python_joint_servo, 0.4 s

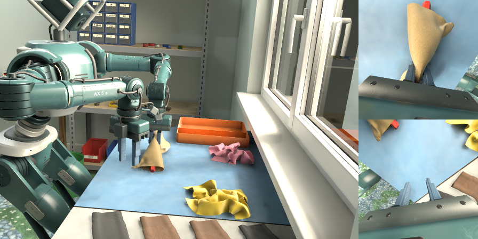R joints 103 76 -102 127 93 -88 -9, 348 -301 845, 1 1 -100, 87 -50 0, 39. L joints 92 10 -101 99 90 -79 -1, 387 -32 784, 1 -1 -100, -100 0 -1, 14. Torso joints 266. Base. Camera 541 -1229 1242, -6 96 -28, 100 7 6
right.servo_j([1.799, 1.322, -1.777, 2.225, 1.624, -1.536, -0.152])
right.gripper.move(0.039)
left.servo_j([1.606, 0.175, -1.764, 1.726, 1.570, -1.373, -0.025])
left.gripper.move(0.014)
torso.move(0.266)
base.move(0.000, 0.000, 0.000)

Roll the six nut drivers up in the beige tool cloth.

right.servo_j([1.799, 1.321, -1.777, 2.224, 1.624, -1.536, -0.153])
left.servo_j([1.581, 0.170, -1.782, 1.716, 1.544, -1.356, -0.024])
left.gripper.move(0.008)
